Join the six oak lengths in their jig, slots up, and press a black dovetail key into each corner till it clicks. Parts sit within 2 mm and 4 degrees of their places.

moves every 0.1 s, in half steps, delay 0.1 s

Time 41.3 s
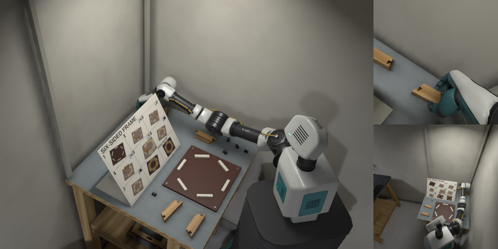C544 R468840615491597478407500538016t515525624i515568625m506544572r490540564l479540558e560809572

R499448484485508505500m500500497l501500498
R496446477474512509500m500500497r500500497l501501498
R496452471465516511500m500500497r500500497l500501498
R496458469461516511500
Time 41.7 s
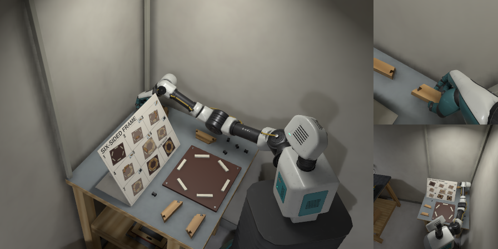C544 R466833612487594469409501542015t515526624i515568625m506544568r490540561l479540555e560807573

R496462467462516509500m500500497r500501497l500500498
R497460465462514509500
R498456461460514508500m500500497l500501498
R498446457459512510500m500501498r499501499
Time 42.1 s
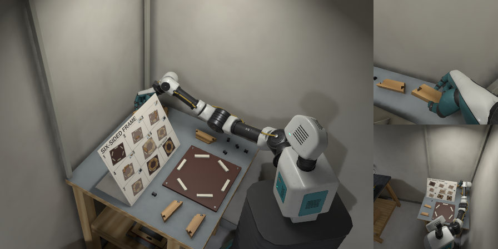C544 R465826607478584451413506550015t515526624i515568625m506544565r491541558l479540553e562807576

R499430465471508513500
R498406477489504516500
R499394496509500516500r500501499
R500402510526496515500
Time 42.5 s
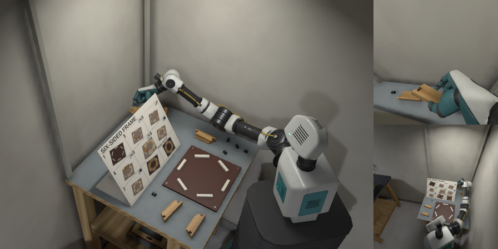C544 R463813599467569436416510554016t515526624i515568625m506545563r490542557l478542551e566807579

R502418521536494515500
R505430527540494512500
R506434530543496511500
R509434528543498509500
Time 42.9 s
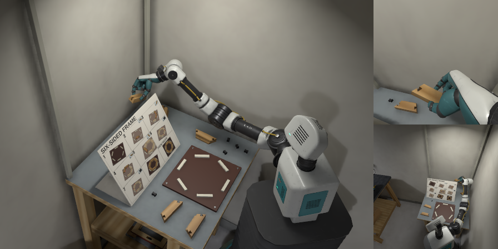C544 R462797603462577449415491551016t515526624i515568625m506545563r490542556l478542551e562802577

R511438527542498506500
R512440523542496504500
R511448518542496504500
R510452512542494502500
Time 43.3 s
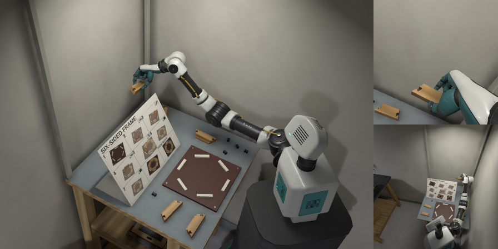C544 R463786610459587472414474545016t515526624i515568625m506545563r490542556l478542551e558796575

R507464497542492502500
R504480482540488504500
R511490484540486504500
R530490502540488506500
